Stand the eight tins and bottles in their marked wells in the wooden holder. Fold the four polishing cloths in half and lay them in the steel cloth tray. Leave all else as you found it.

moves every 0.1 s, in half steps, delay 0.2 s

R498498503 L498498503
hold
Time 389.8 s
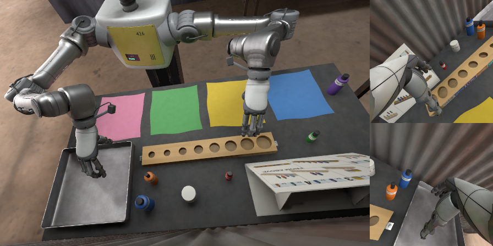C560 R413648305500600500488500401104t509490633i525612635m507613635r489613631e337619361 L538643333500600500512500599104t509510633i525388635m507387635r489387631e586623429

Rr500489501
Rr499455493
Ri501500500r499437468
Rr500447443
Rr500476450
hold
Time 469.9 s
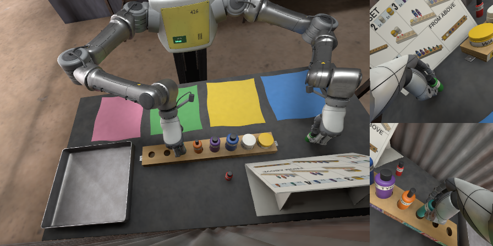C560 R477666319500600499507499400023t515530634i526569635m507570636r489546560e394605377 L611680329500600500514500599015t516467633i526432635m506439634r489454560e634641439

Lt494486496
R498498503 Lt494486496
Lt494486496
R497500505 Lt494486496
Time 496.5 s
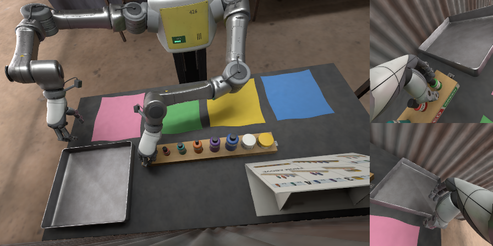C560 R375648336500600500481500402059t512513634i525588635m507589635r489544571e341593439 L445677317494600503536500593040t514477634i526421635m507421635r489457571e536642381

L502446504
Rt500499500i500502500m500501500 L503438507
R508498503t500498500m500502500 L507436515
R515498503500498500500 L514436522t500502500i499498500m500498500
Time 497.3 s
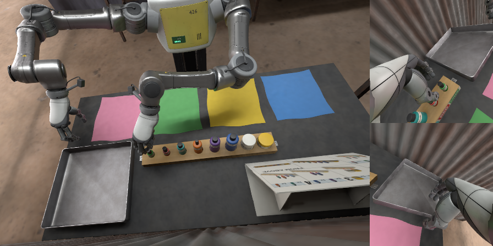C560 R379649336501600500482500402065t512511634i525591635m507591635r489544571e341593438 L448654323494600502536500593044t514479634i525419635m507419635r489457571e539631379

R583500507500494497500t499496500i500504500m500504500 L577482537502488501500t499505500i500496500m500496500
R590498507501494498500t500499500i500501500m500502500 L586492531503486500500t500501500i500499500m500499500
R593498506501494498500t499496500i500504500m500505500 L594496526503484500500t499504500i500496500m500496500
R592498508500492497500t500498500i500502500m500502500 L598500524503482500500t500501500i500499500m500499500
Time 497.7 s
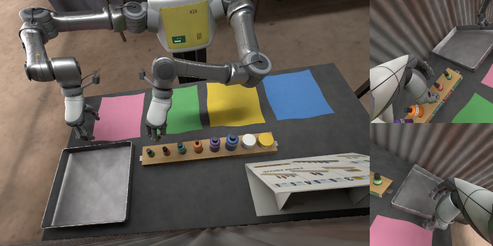C560 R395648337502600500486500401071t512507634i525595635m507594635r489544571e343593432 L462648331494600501529501596051t513483634i525416635m507416635r489457571e551631378

R590498507500492497500t499495500i500505500m500505500 L598500524502482501500t499504500i500496500m500496500
R592496508500492497500t500498500i500502500m500502500e532500444 L598498524500482500500t500501500i500499500m500499500e572510519
R592496508500494497500t499495500i500504500m500505500 L598500524501482498500t499504500i500496500m500496500e576500521
R592498508500494497500t500498500i500502500m500502500 L598500524503482500500t500501500i500499500m500499500e585480525
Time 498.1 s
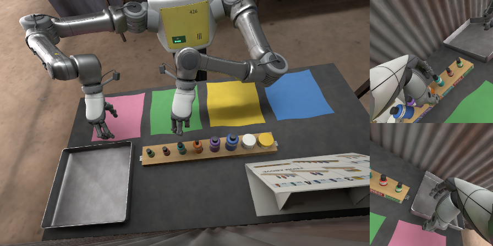C560 R412649338503600500491500400077t511505634i525598635m507598635r489544571e348594422 L480648335492600500518501598055t513485634i525413635m507413635r489457571e567636381

R590498507500492497500t499495500i500504500m500504500 L598500524503482500500t499504500i500496500m500496500e589474530
R590498507501492498500t500498500 L595500525503482500500t499506500i500493500m500494500e588466535
R592498508501494498500t499496500i500504500m500504500 L584500522502484501500t498510500i500490500m500490500e575474535
R592498508500494497500 L571498518502486501500t498511500i500489500m500489500e560486532
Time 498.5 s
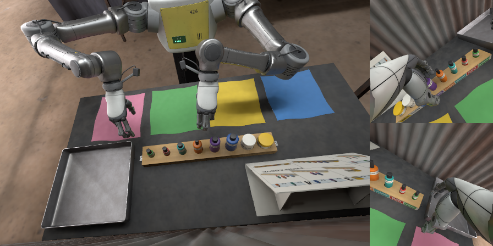C560 R434648339505600500497500400087t510499634i526602636m507602635r489544571e355594410 L503648341492600499503501600063t512489634i525409635m507409635r489457571e585633387

R592498508500492497500t499496500i500504500m500504500 L551500514501490498500t498511500i500490500m500489500e540496523
R589498509498492499500 L532498510501494498500t498509500i500491500m500490500
R586498506498494499500i500502500m500503500 L514498505m500494500
R580498507500494497500
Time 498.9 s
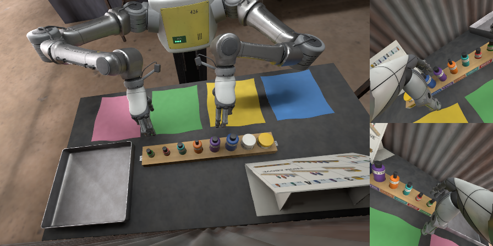C560 R454648340507600501501500400096t509495634i526607636m507607635r489544571e367594397 L516648344492600499494501600091t510502634i525395635m507396636r489457571e599630394

R569498506500494497500
R554498506500496497500 L500498503
R535498505
R522498503498498499500
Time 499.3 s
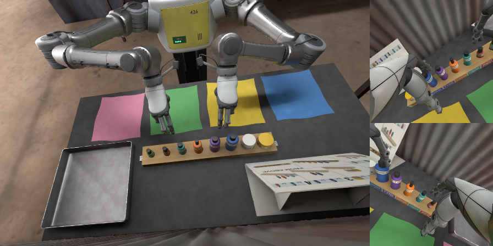C560 R471648341508600501506500400099t509494634i526608636m507609635r489544571e379594387 L517648344492600499493500600098t509506634i525391635m507392636r489457571e600629394

R510498502
hold
hold
hold
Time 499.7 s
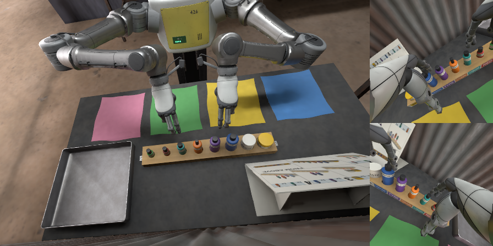C560 R475648341508600500507500400099t509494634i526608636m507609635r489544571e383594385 L517648344492600499493500600099t509506634i525391635m507392636r489457571e600629394

hold
R499500502 L499500502
hold
R498498503 L499498502
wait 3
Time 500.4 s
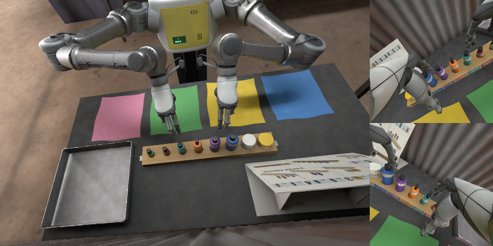C560 R475648341508600500507500400099t509494634i526608636m507609635r489544571e383595385 L517648344492600499493500600099t509506634i525391635m507392636r489457571e600630394

Lt500501500i500499500r500500501
Lt500502500i500498500m500499500r500502514
Lt500503499i500497500m500497500r499488541
Lt500503499m500496499r498458556
Li499499500m500497500r499431542
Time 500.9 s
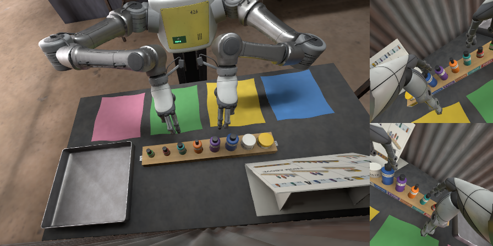C560 R475648341508600500507500400099t509494634i526608636m507609635r489544571e383595385 L517648344492600499493500600101t509508634i526389635m507391636r489459580e600630394

Lr501449518
Lr501469501
Lr501489499
hold
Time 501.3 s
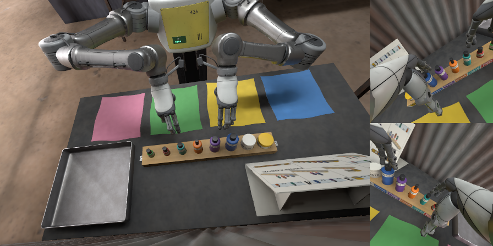C560 R475648341508600500507500400099t509494634i526608636m507609635r489544571e383595385 L517648344492600499493500600104t509510633i525388635m507387635r488395632e600630394

Rt500499500i500501500r500499501
Rt500498500i500502500m500501500r500498514
Rt500497499i499503500m500503500r499508540
Rt500497499i499503499m500504500r498548557
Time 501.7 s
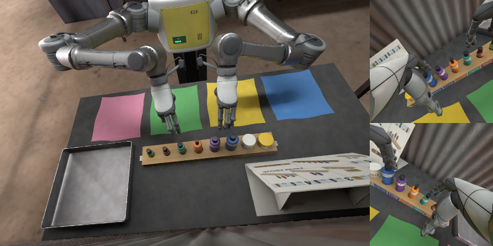C560 R475648341508600500507500400100t509493634i526609635m507609635r489543572e383595385 L517648344492600499493500600104t509510633i525388635m507387636r489387632e600630394

Rr499567544
Rr501557518
Rr501524500
Rr501510498
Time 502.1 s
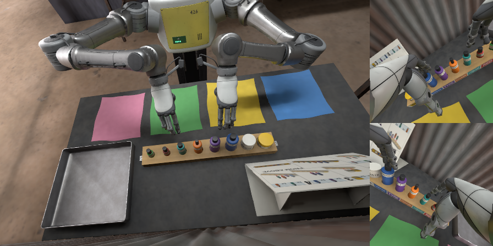C560 R475648341508600500507500400104t509491633i525609636m507612636r488584632e383595385 L517648344492600499493500600104t509510633i525388635m507387636r489387632e600630394

hold
B496505500
B488515500
B479525499
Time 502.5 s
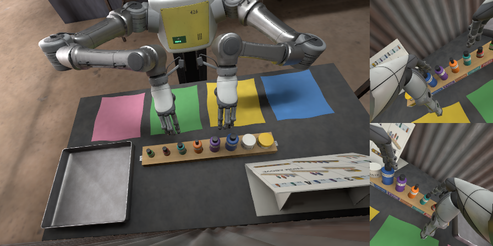C560 R475648341508600500507500400104t509490633i525609636m507613635r489612632e383595385 L517648344492600499493500600104t509510633i525388635m507387636r489387632e600630394

B472533498
B467541498
B463546499
B461548499
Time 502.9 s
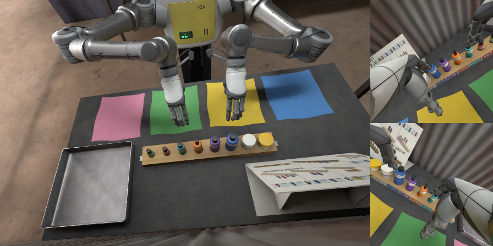C560 R485648352508600500507500400104t509490633i524609636m507613635r489613631e392594394 L528648355492600499494500600104t509510633i525388635m507387636r489387632e609629403

B461547498
B463545498
B466541499
L497500500 B472534499
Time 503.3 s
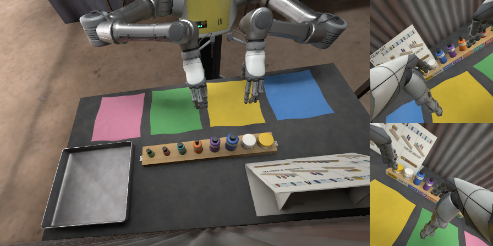C560 R504648370508600500506500400104t509490633i524609636m507613635r489613631e410594412 L547648373492600499494500600104t509510633i525388635m507387636r489387632e627629420

B479525499
B487515500
hold
hold
